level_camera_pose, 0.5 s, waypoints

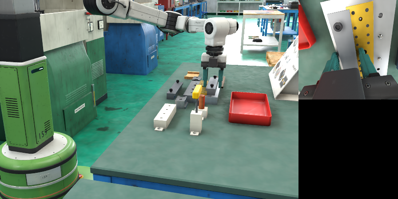R 254 348 1257, 0 100 0, -96 0 27, 48. Base. Camera 398, 0 31 95, 100 1 0
R563587564500600500404500527048 B500500500

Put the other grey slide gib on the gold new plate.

R562576565
